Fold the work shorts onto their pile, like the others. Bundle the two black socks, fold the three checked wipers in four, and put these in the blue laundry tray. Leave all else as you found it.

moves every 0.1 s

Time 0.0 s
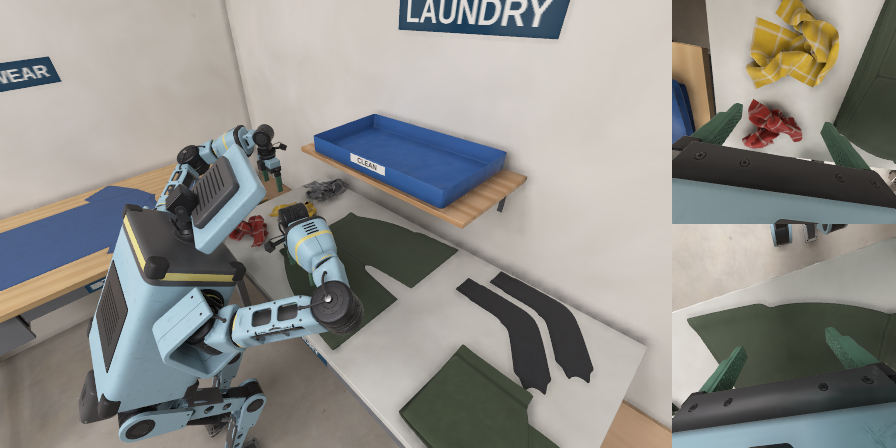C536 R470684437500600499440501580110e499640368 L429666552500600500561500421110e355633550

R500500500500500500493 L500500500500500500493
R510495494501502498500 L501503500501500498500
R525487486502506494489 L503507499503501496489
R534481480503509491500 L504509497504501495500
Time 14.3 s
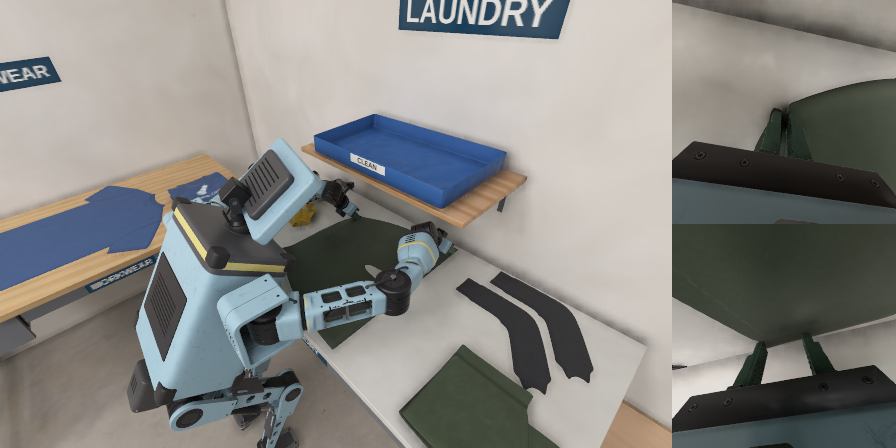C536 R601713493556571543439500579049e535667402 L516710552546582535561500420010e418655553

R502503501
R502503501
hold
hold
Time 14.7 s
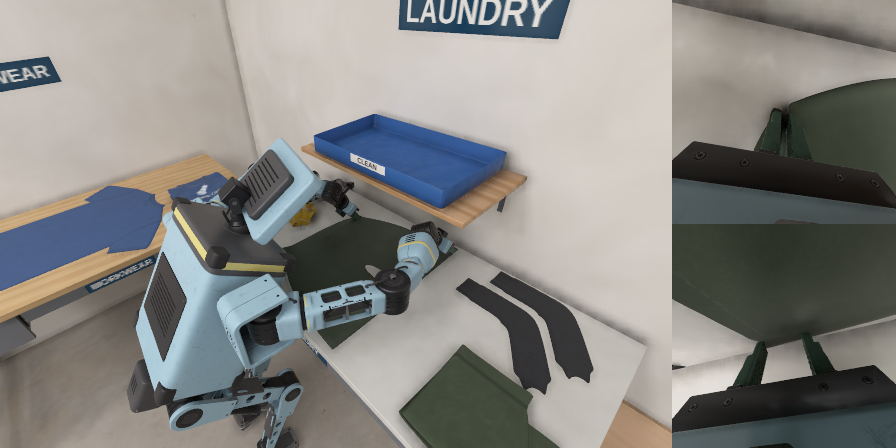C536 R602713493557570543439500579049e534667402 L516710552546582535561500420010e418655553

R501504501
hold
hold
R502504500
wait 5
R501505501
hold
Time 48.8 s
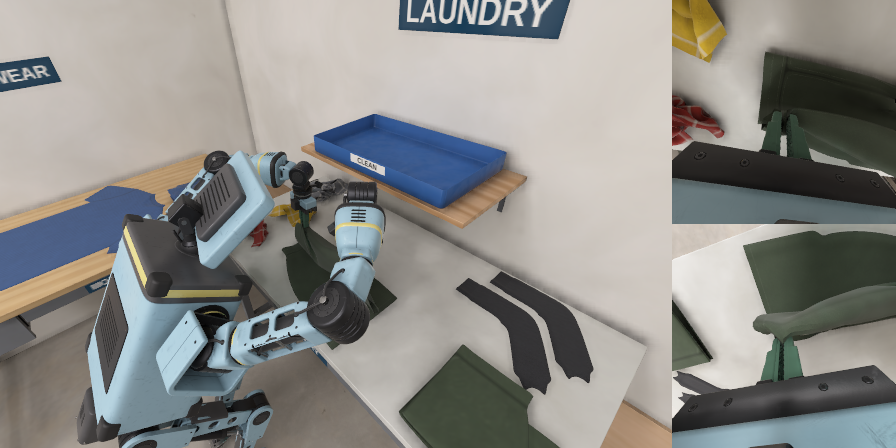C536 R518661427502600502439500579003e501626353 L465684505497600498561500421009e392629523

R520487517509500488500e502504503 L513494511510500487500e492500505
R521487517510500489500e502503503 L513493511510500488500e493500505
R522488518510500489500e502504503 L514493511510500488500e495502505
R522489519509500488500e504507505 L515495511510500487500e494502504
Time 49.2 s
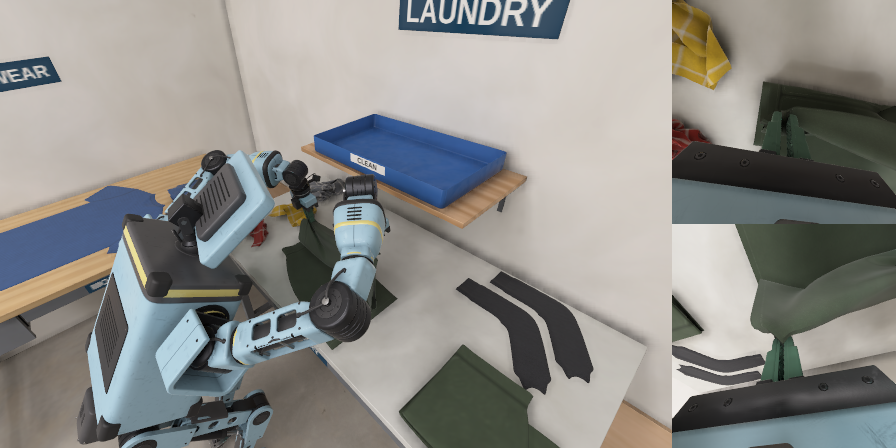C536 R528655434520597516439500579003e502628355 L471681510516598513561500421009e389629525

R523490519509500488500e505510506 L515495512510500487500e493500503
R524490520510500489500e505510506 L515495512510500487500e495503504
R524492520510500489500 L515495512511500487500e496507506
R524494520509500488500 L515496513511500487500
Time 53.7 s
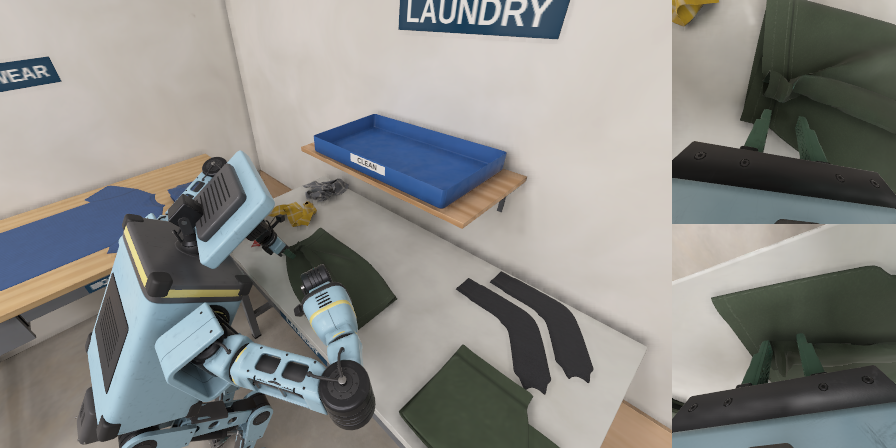C536 R497710411521596516439501579035e504655328 L450707490542584533561500421035e384639532

R500497501501504501500 L500497500500504503500
R501491502501511503500 L501492499501510507500
R501487503501514504500 L502488498502513508500
R500487504501515505500 L502488498501514509500
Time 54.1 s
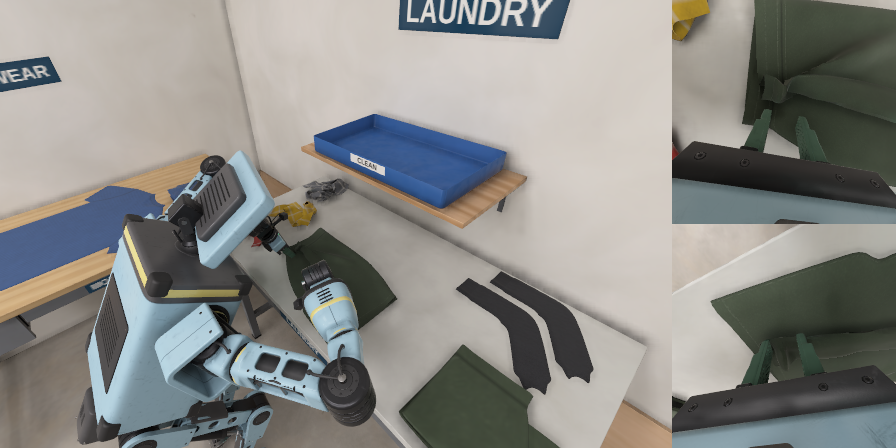C536 R497706412520597514450497587035e504654329 L450704490539587529551506414035e382637532

R501488504501515505500 L503488498501514509500
R501489504501515504500e501492505 L503489498501513509500
R501489505501515504500e501491506 L504491497502514509500
R501490505501515504500e501493507 L504491497502514509500
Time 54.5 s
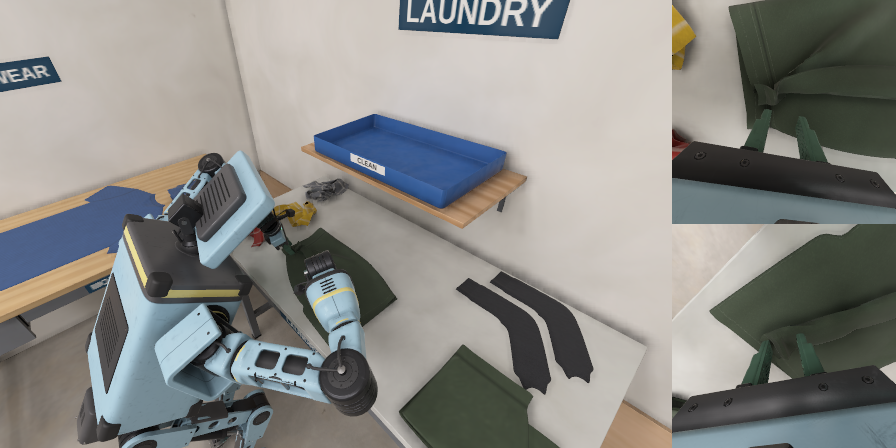C536 R497701414516598512472493596035e504650332 L452700489532592524530514406035e382634531

R502492505501515504500 L504492498501514509500
R502493505501515504500 L504494498500514508500
R502493506500516503500 L505495497500515506500
R502494506500516503500 L506494497500516505500e503499498
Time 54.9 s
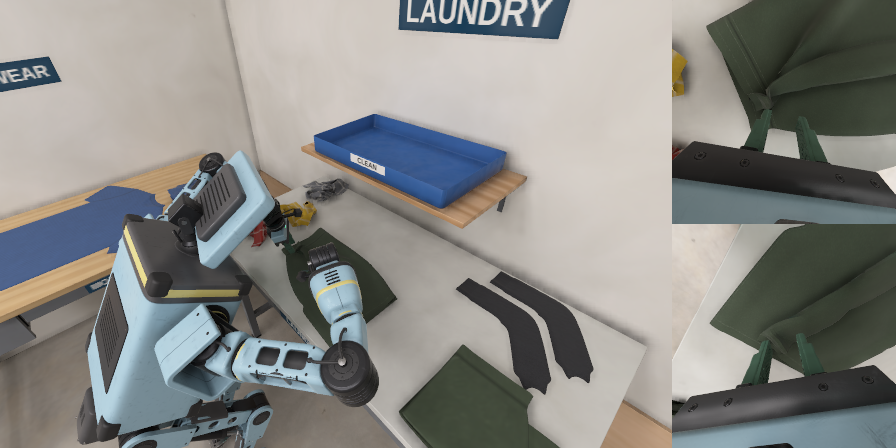C536 R498698416513599509496491600035e505648336 L454697488526595518507517402035e384633530

R502495506500515503500 L507494497499516506500e504498497
R503495506500516503500 L507495497499516506500
R503494506499516503500 L507495497499515505500
R502494507499515503500 L508495497499515505500
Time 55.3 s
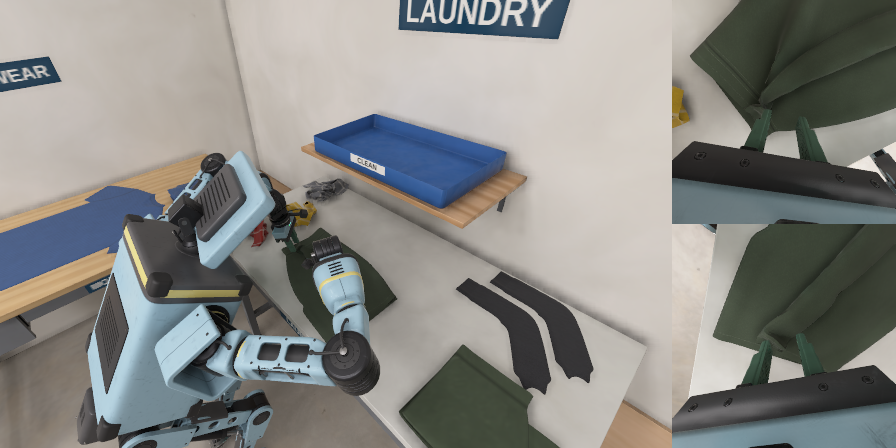C536 R499696419511599506520492598035e506647340 L457694486521597512482516403035e386633529

R502495507500515503500e500492509 L509495497499516505500
R503496507500516503500 L509496497499516505500
R503496508500516503500 L509496497499516505500
R504496508499516503500 L510497497499516505500
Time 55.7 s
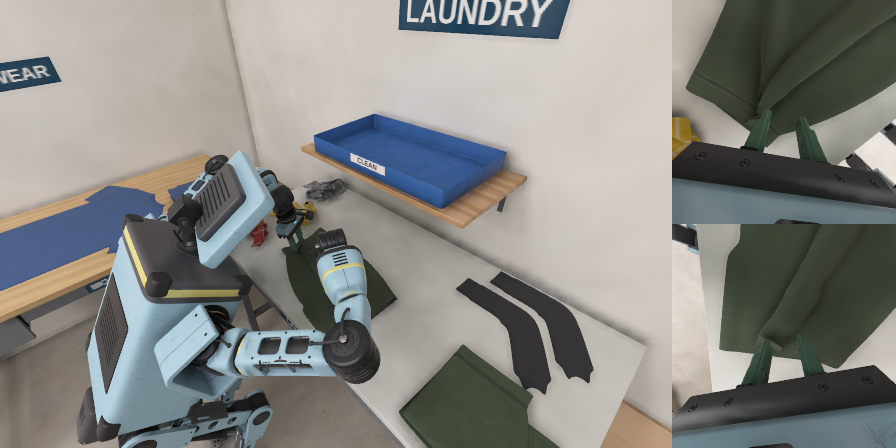C536 R501694422507600503543494590035e506644344 L460692485515599506457512410035e390635527

R504496508499516502500 L511497497499515505500
R503497509500516502500 L510497498500515506500e513500492
R503497509500515503500 L510497497500516506500
R504498509500515503500 L512497497499516505500
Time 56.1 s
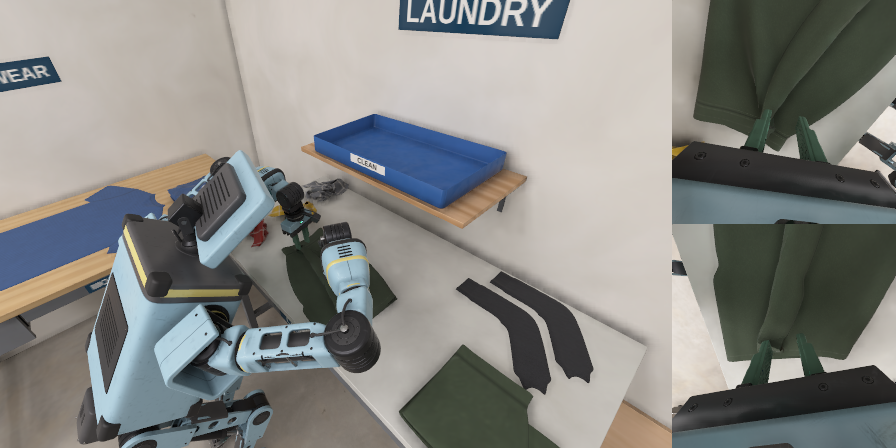C536 R502692426504600501564497577035e507643349 L465691484507600503436507423035e396636524

R504499509500516503500 L512499497499515505500
R504499510500516503500 L512500498499515505500
R503499507500511502500 L509500498499512504500
R501500503500505501500
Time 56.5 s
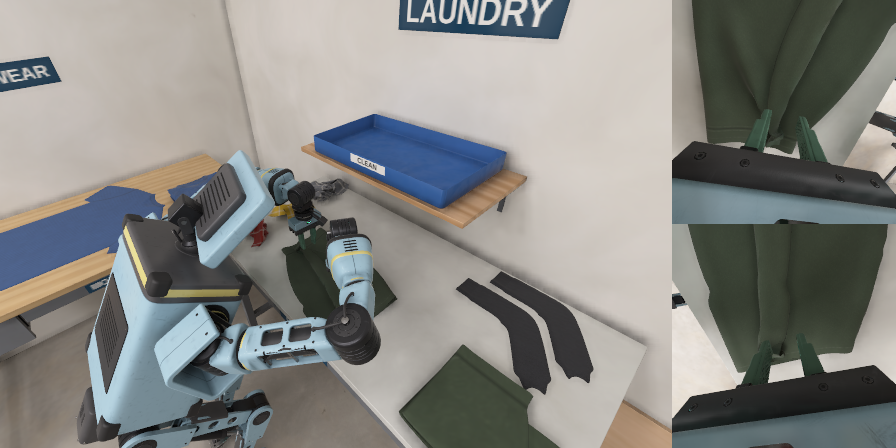C536 R504692429500600500579500561035e507643353 L470690482500600500421500439035e403639520

R500500500500501500500
hold
R500500500
R500510500499503501500 L504510502500500501500
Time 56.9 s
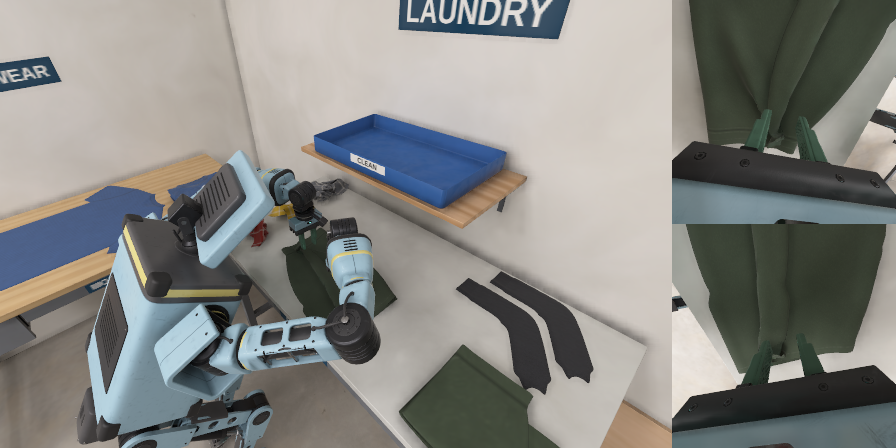C536 R504692430500600500580500561035e507643353 L470690482500600500421500439035e403639520

R499525499497507503497e502507503 L508525504498500502497e509513498
R499536499496510504500e503511505 L511536504496499504500e510519498
R498538499496511504500e504515504 L512537504496499504500
R498527499497508503500e503512503 L508527503498500503500
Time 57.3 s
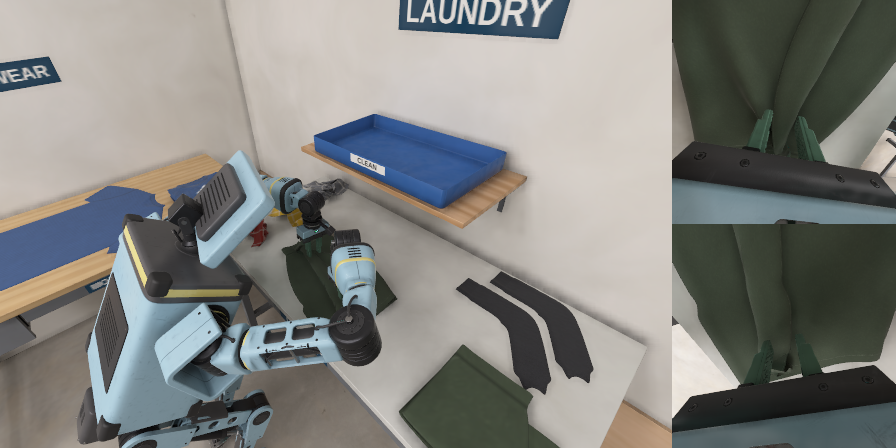C536 R503705429495600495587507549032e509647355 L474704484494600496421493439032e407646518

R499512499e501505502 L503512502
hold
hold
hold
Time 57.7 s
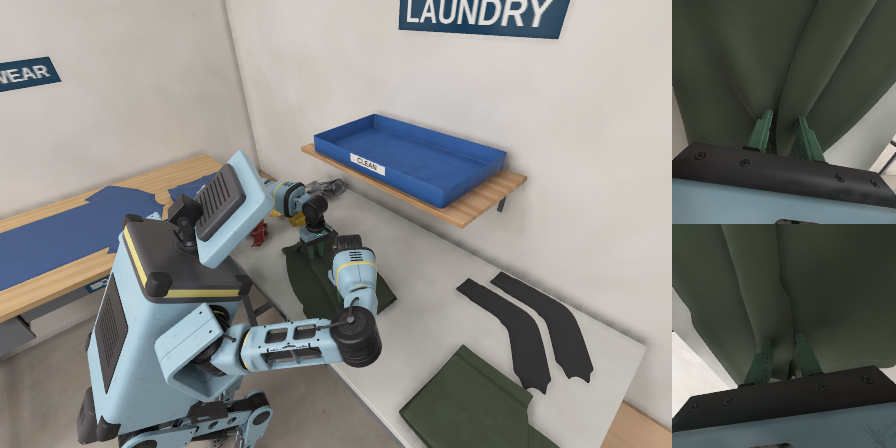C536 R503708429494600494588508546032e509649355 L475707485493600496421492439032e408648518

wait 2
R500501500 L500501500
hold
R500501500 L500502500
R500501500
